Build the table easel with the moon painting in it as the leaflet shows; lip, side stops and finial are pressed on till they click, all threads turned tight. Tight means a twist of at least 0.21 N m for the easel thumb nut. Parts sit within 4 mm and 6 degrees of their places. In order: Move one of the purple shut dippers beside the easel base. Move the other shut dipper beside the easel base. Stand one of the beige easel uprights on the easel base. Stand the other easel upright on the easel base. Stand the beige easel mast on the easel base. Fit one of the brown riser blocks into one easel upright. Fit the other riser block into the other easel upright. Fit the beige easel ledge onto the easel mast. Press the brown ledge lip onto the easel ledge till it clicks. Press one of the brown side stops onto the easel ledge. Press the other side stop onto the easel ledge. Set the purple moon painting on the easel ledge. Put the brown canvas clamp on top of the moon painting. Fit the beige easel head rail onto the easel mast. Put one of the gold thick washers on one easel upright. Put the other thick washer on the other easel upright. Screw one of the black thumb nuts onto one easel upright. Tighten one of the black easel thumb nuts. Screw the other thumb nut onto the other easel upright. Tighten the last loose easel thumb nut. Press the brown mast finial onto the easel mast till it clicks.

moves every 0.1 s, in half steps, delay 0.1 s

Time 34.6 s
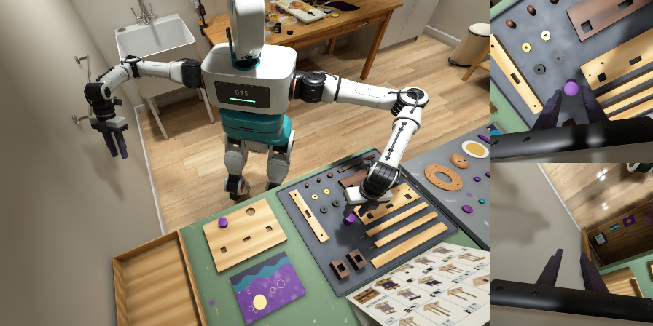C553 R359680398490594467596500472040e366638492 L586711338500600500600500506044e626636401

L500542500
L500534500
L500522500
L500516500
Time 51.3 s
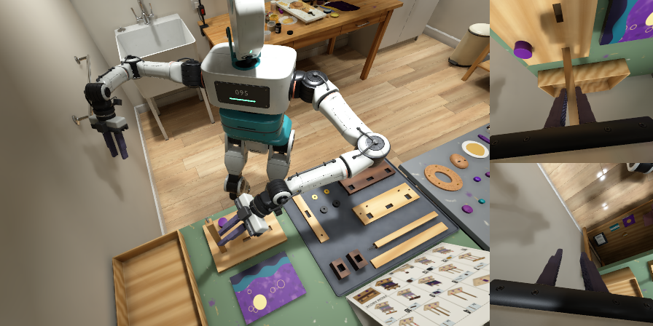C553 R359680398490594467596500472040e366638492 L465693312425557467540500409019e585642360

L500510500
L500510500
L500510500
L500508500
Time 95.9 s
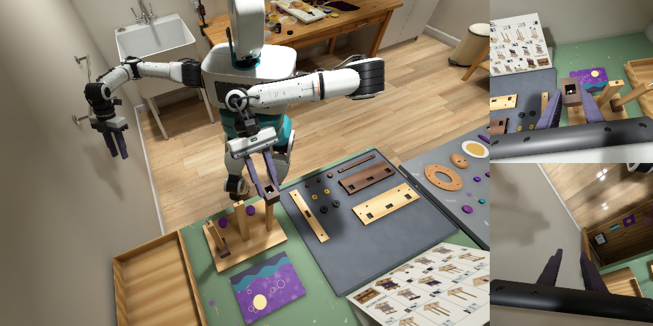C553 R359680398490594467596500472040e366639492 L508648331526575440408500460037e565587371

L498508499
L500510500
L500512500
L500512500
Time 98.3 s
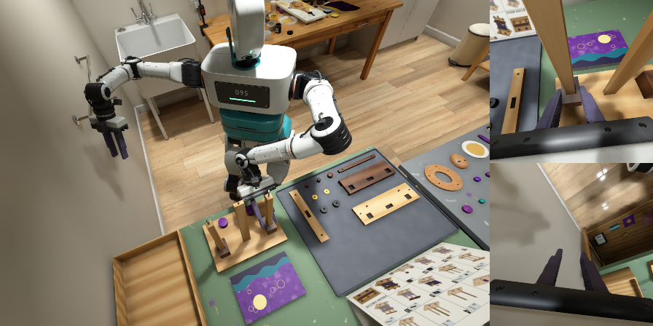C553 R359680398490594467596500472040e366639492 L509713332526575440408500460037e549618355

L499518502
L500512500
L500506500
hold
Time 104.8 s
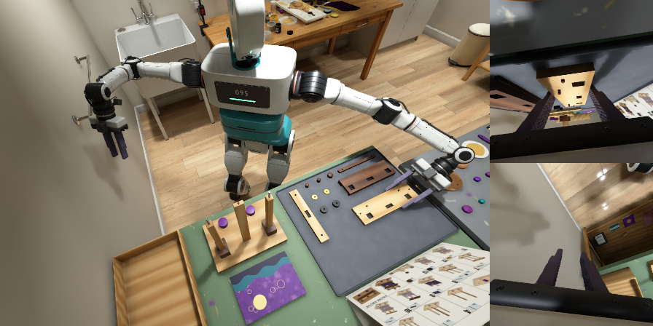C553 R359680398490594467596500472040e366639492 L637723359428562468541500409076e627662424

L479440490
L463430481
L447426475
L435422471
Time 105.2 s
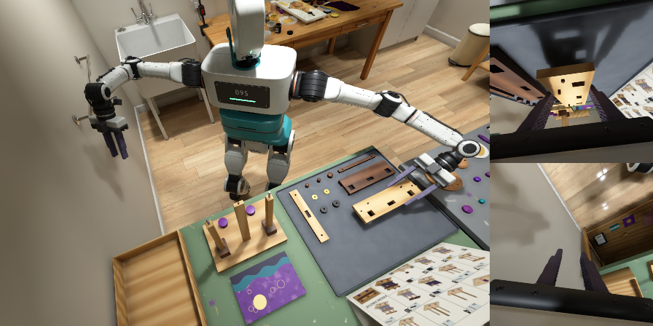C553 R359680398490594467596500472040e366639492 L631710356429563468541500409076e628659433

L431422470
L428424470
L427426471
L427426471
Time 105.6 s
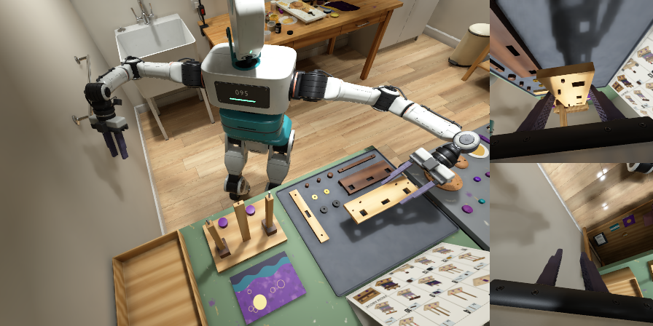C553 R359680398490594467596500472040e366639492 L618695351429563468541500409076e628659437

L426426473
L426428473
L424432474
L422432475
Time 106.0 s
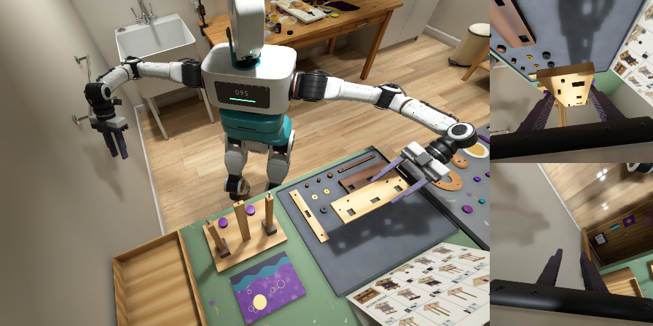C553 R359680398490594467596500472040e366639492 L599677344429562468541500409076e629655435

L420432476
L420434476e505486467
L420436476
L417438476
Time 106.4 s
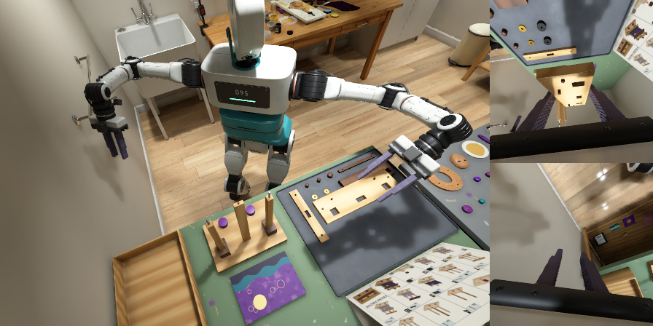C553 R359680398490594467596500472040e366639492 L581662339429562468541500409076e630651428

L415440479
L414442481
L414444481
L411446481
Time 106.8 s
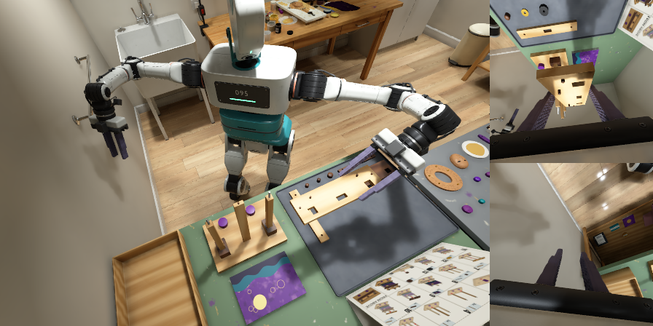C553 R359680398490594467596500472040e366639491 L562650335429562468541500409076e630642417

L408448481
L407452483
L407456486
L405460487
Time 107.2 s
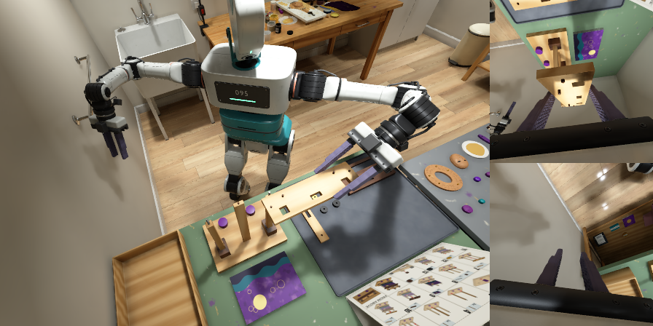C553 R359680398490594467596500472040e366639491 L541639331428562468541500409076e627632404

L401466489e472446444
L399472492
L397476493
L396488498
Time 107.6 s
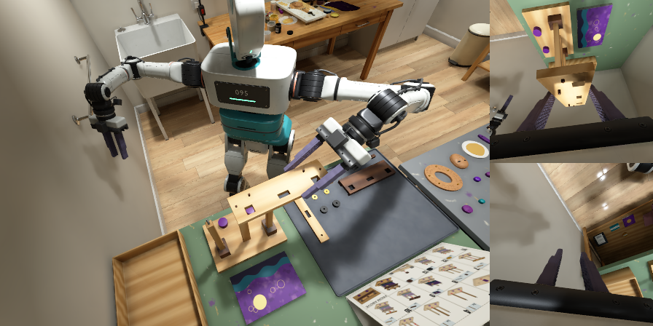C553 R359680398490594467596500472040e366638492 L522632329428562468541500409076e622623394

L398496502e456454454
L412506504e459462462
L435516502e470478471
L462528501e483492483
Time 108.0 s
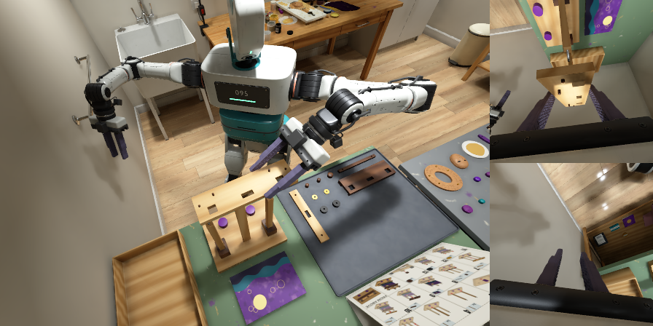C553 R359680398490594467596500472040e366639492 L498632330428562468541500409076e610612382

L486532501
L497524500
L500512500
hold
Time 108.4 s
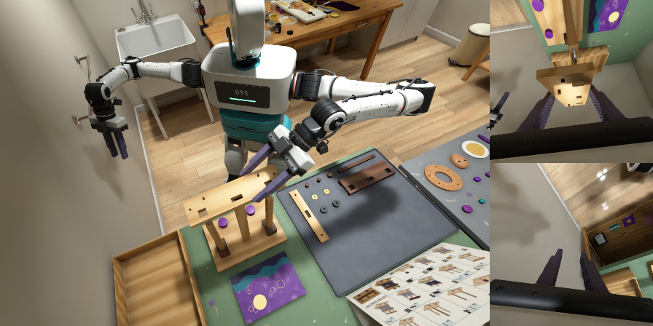C553 R359680398490594467596500472040e366639492 L494638330428562468540500409076e610612381

hold
hold
L503500500
L504502498
L504506498
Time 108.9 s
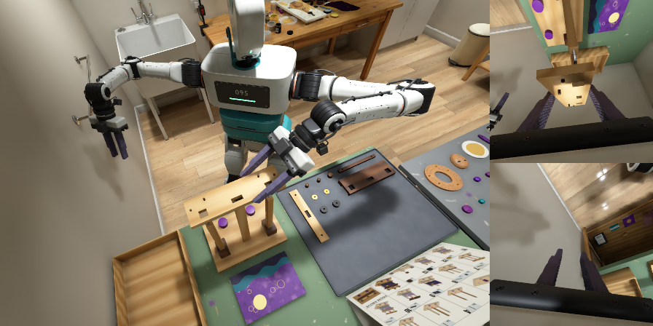C553 R359680398490594467596500472040e366639492 L494638330428562468540500409076e610613381

L503508500
L502510501
L500510500
L500510500
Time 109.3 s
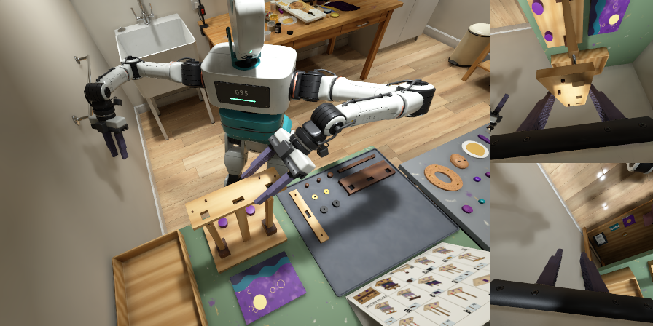C553 R359680398490594467596500472040e366639492 L495641330428562468541500409076e611614382

L500510500
L500510500
L500510500
L500510500
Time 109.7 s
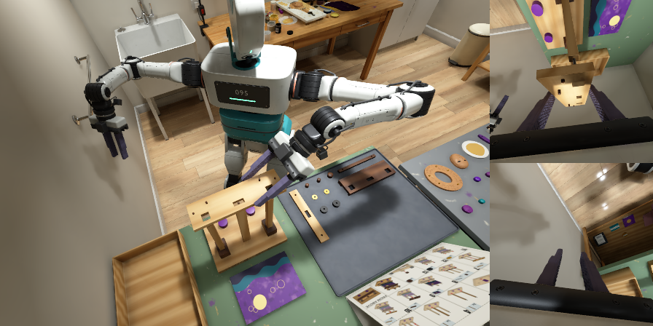C553 R359680398490594467596500472040e366639492 L495643330428562468540500409076e611615382

L500510500
L500510500
L500508500
L502510501
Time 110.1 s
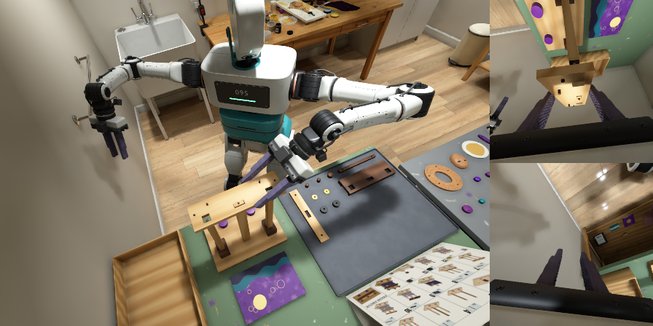C553 R359680398490594467596500472040e366639492 L495646330428562468540500409076e611616381

L502510501
L500510500
L500510500
L500510500
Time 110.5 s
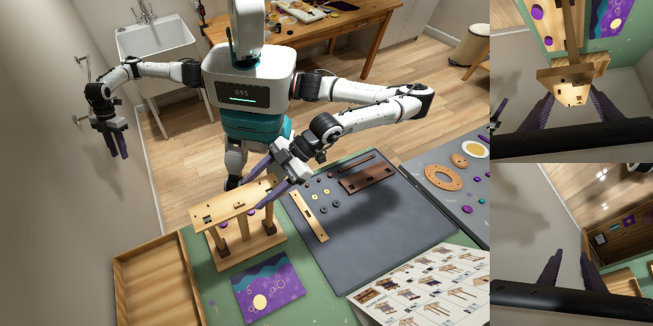C553 R359680398490594467596500472040e366639492 L495648330428562468540500409076e611617381

L500510500
L500510500
L500510500
L500510500
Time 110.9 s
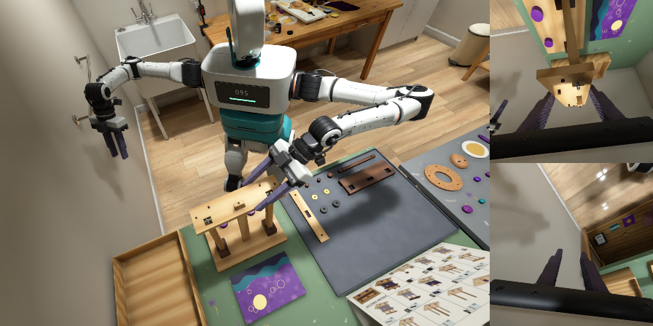C553 R359680398490594467596500472040e366639492 L495651330428562468540500409076e612617381

L500510500
L499508502
L499508502
L502510501
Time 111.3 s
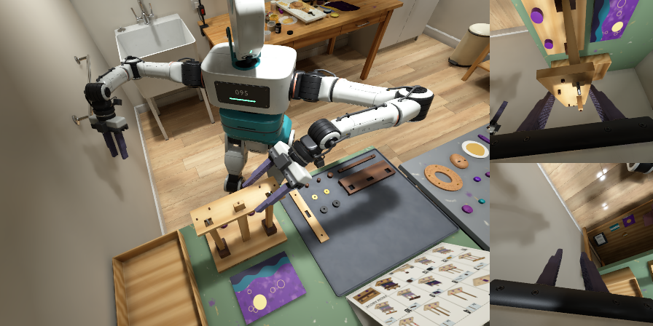C553 R359680398490594467596500472040e366639492 L495653330428562468541500409076e612618381

L502508501
L500504500
hold
hold
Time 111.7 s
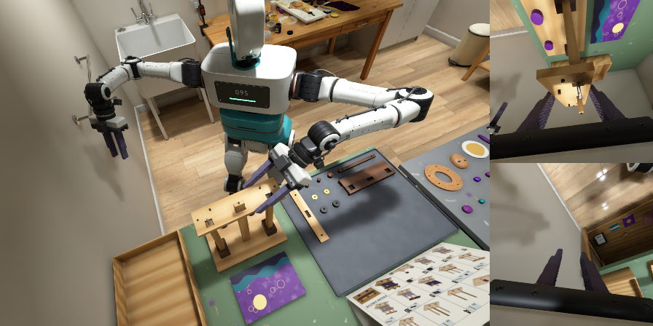C553 R359680398490594467596500472040e366639492 L495655330428562468540500409076e612619381

hold
L500514500
L500530500e503504503
L500546500e502506501
L500556500
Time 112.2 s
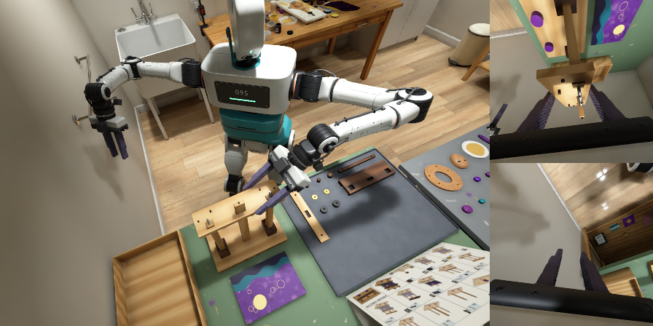C553 R359680398490594467596500472040e366639492 L495659330428562468540500409076e612620381

L502562501
L502562501
L500560500
L500562500
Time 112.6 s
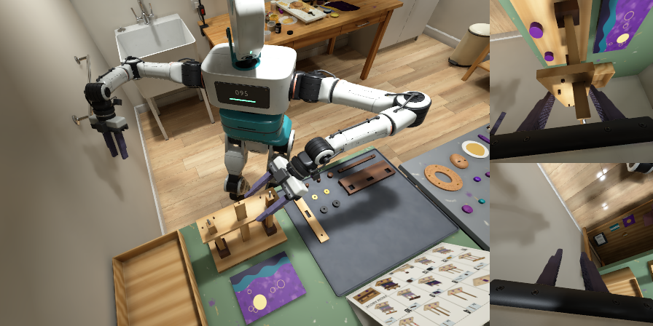C553 R359680398490594467596500472040e366639492 L495673330428562468540500409076e612624380

L499562502
L500560500499500502500e492512491
L500560500
L500560500
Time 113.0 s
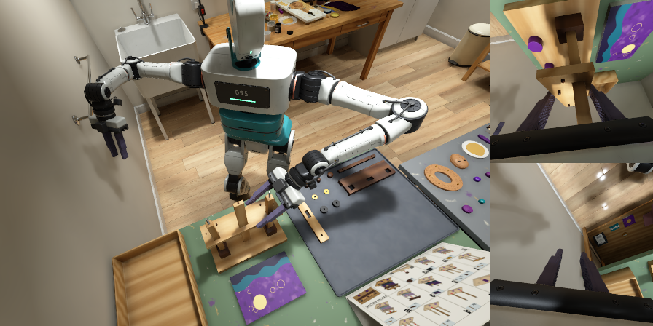C553 R359680398490594467596500472040e366639491 L495687330428561468540500409076e611627378

L502562501
L502560501
L500552500
L499542502
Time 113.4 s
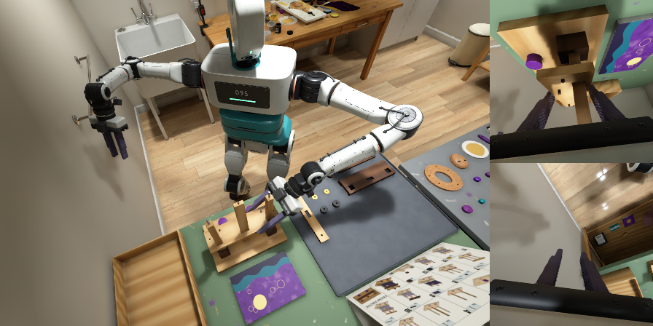C553 R359680398490594467596500472040e366639491 L495699330428561468540500409076e610632376

L499530502
L500522500
L500516500
L500510500
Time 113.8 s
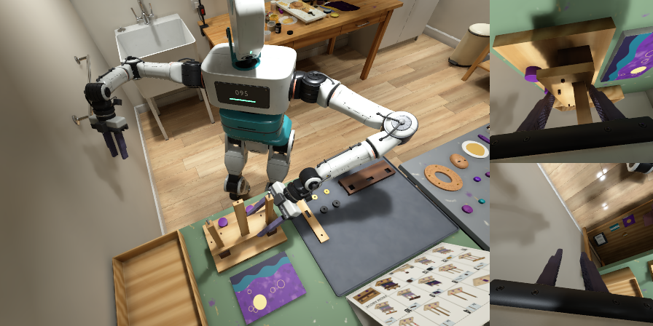C553 R359680398490594467596500472040e366639491 L494707330428561468540500409076e608636375

L500504500
hold
hold
L500500500500502500510
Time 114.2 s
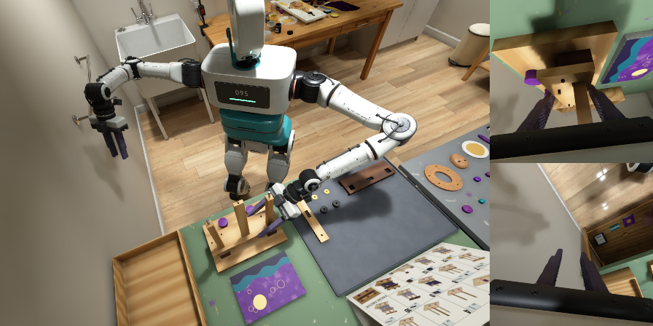C553 R359680398490594467596500472040e366639491 L494709330428561468540500409076e608637375

L500500500500502500509
hold
hold
hold
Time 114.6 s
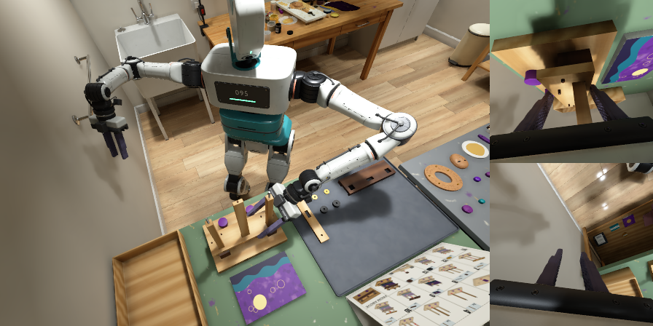C553 R359680398490594467596500472040e366639492 L494708330428561469540500408085e608637375

hold
L507498504
L519494509
L541484517
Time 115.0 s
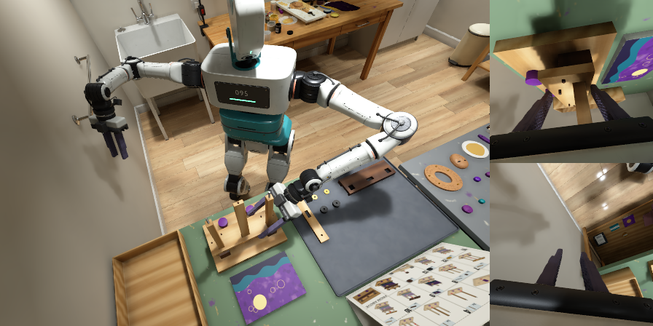C553 R359680398490594467596500472040e366639491 L496708331428562469540500408085e610636376

L565474529
L579468537500498500500e568498590
L582466539e566516607
L571472535
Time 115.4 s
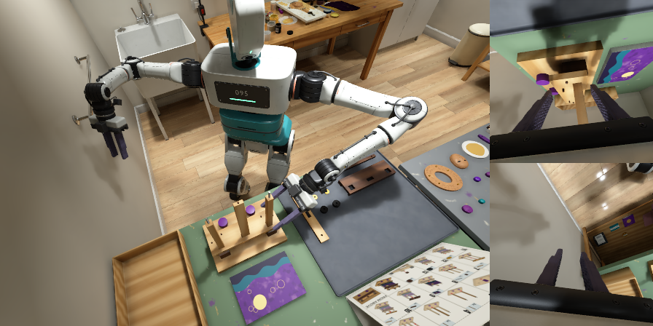C553 R359680398490594467596500472040e366639492 L513701338428561468541500409085e623635395

L546480524
L524490512
L509496505
L502500501500502500500
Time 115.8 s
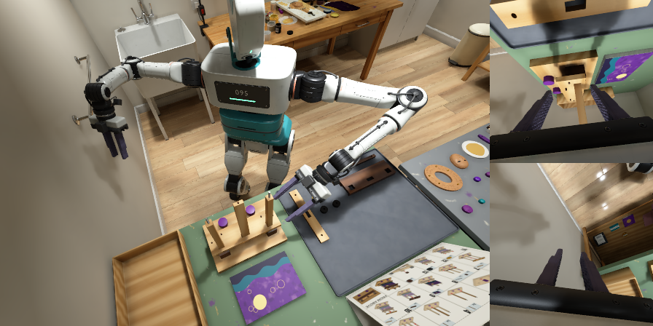C553 R359680398490594467596500472040e366639492 L520698341428561468541500409085e627637404

L500500500
hold
hold
B501500503
B503500512
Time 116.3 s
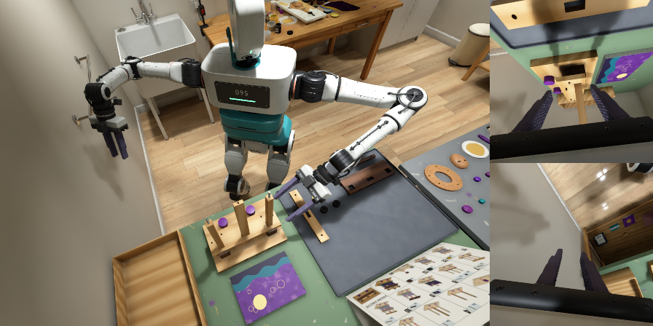C553 R359680398490594467596500472040e366639492 L520698341428561469540500408085e627637404

B505500525
R501500498 B508500538
R501500498 B511501549
R503500497 L503502500 B513501558
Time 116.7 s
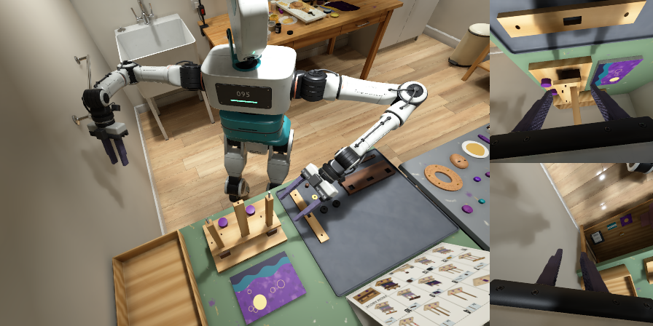C553 R365680382493594466598500480040e362639473 L530698341431561462548500412085e632637416

B514501565
R501500498 B515501571
B516501574
L500500500 B516501574
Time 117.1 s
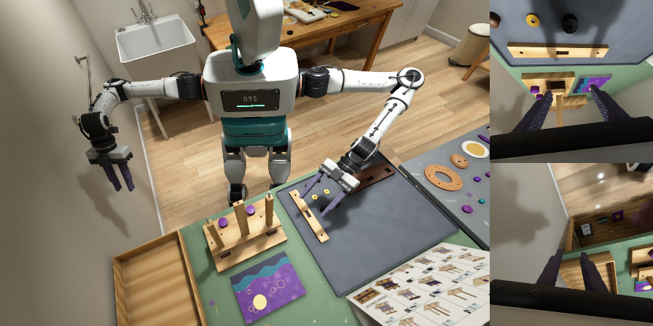C553 R383680349500594466600500501040e362638436 L553698343440561448565500424085e637637439

B515501571
B514501566
B513501560
B511500551
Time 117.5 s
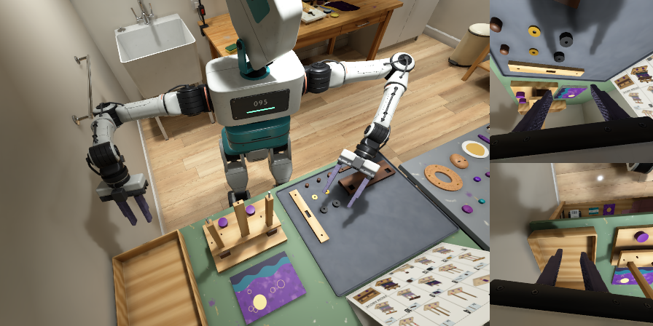C553 R408680320508594467597500522040e368638401 L575698350452561437580500440085e637637461

R499500502 B509500540
B506500528
L498500499 B503500516
R496498502 L497500497
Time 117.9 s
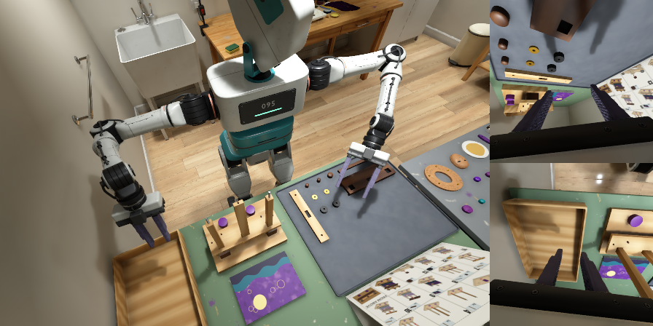C553 R423680307511594468594500533040e374638387 L586698356460561432586500449085e636637471

hold
hold
hold
hold
